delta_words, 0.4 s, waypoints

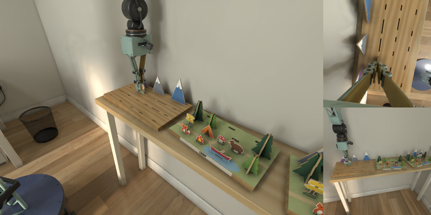R -110 361 778, 0 100 0, -68 0 -73, 3. Camera 1184, 0 54 84, 100 0 0

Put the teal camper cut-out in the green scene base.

R up 9 cw 1 close 2
